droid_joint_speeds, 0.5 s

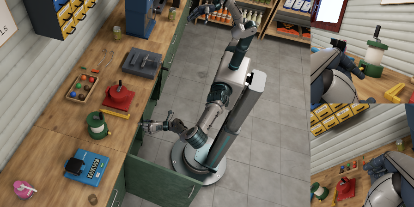R joints 156 90 86 126 -31 -88 117, 349 -167 896, 11 88 -47, 97 -20 -15, 93, tips 15 -10 122, 21 103 119, 4 105 123, -13 105 119, -28 102 98. L joints 134 82 -11 130 -76 103 -21, 456 374 444, 93 -11 -36, -27 -86 -43, 20, tips 15 -20 122, 15 -74 123, 6 -37 87, -8 -31 79, -18 -32 71. Torso joints 830. Camera 135 1165 1804, 18 -57 -80, -92 -38 7

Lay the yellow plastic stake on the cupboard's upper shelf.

[0.00, 0.00, 0.00, 0.00, 0.00, 0.00, 0.00, 0.00, 0.000, 0.000, 0.000, 0.000, 0.000, 0.000, 0.000, 0.000, 0.000, 0.000, 0.000, 0.000, 0.000, 0.000, 0.000, 0.37, -0.57, 0.23, -0.22, 1.59, -1.16, 0.69, 0.78, 0.000, 0.000, 0.000, 0.000, 0.000, 0.000, 0.000, 0.000, 0.000, 0.000, 0.000, 0.000, 0.000, 0.000, 0.000, 0.000]
